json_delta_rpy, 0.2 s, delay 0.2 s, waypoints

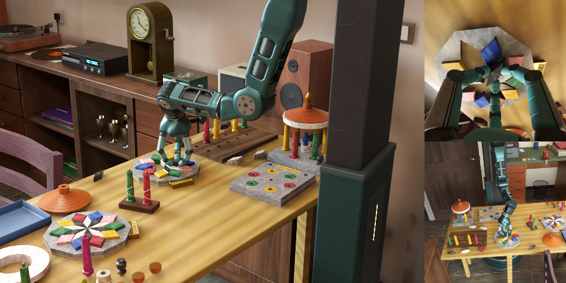R 465 -54 881, 0 0 -100, -44 90 0, 21, tips 0 -19 152, 17 10 152, -16 9 152. Base. Camera -544 1320 1615, 50 -78 -37, -84 -54 0

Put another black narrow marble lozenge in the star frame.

{"arm": {"position": {"x": -0.2, "y": 0.1, "z": -1.1}, "rotation": {"roll": 0.0, "pitch": 0.1, "yaw": -0.5}, "grip": 0.13, "thumb": {"thumb_x": 0.0, "thumb_y": 0.5, "thumb_z": -0.5}, "index": {"index_x": 0.0, "index_y": -0.5, "index_z": -0.1}, "middle": {"middle_x": -0.1, "middle_y": -0.4, "middle_z": -0.2}}, "base": {"forward": -0.1, "left": 0.0, "turn_left": 0.0}}
